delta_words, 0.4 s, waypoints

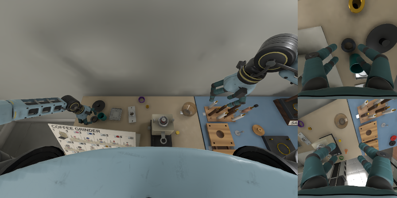R 299 399 216, 0 100 0, 94 0 -34, 53, tips 19 -35 131, 19 35 131, -19 35 131, -19 -35 131. L -400 724 242, 0 100 0, 26 0 96, 48, tips 19 32 131, 19 -32 131, -19 -31 131, -19 32 131. Base. Head 0 62. Camera 1525, 0 88 47, 100 0 0

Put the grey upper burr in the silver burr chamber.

R right 0 open 1t500500500i500500500m500500500r500500500 L left 1 down 44 away 3 close 1t500500499i500500500m500500500r500500499 B500500500 E500500
